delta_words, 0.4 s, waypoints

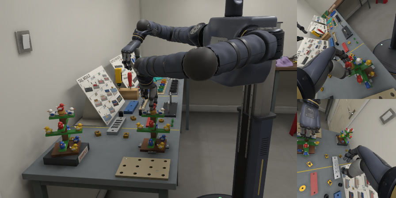R -90 242 1279, 0 100 0, -70 0 -71, 25, tips 15 27 125, 24 67 125, 6 67 125, -10 40 66, -22 39 59. L 5 375 1045, 0 100 0, -15 0 -99, 26, tips 14 -26 125, 24 -67 125, 7 -68 126, -10 -41 62, -22 -39 56. Base. Camera 1374, -1 31 95, 100 3 0

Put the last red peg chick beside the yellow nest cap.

Rt500501500i500499500m500499500r500500500l500500500 L right 10 up 41 near 13 open 34t500520500i500479500m500479500r500500503l501502502 B500500500
